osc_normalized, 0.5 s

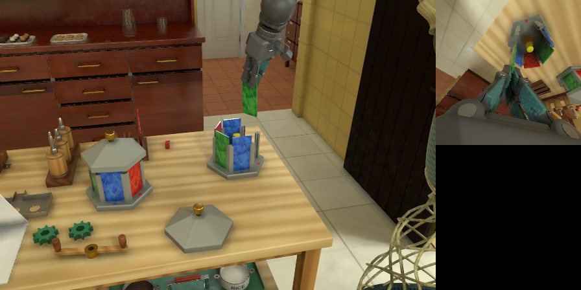R 619 -286 269, 25 -27 -93, 72 69 -1, 3. Camera 682 757 641, 3 -87 -50, -100 -3 0

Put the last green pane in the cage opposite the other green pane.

[-0.015, 0.002, -0.055, 0.001, -0.005, 0.012, 1.00]
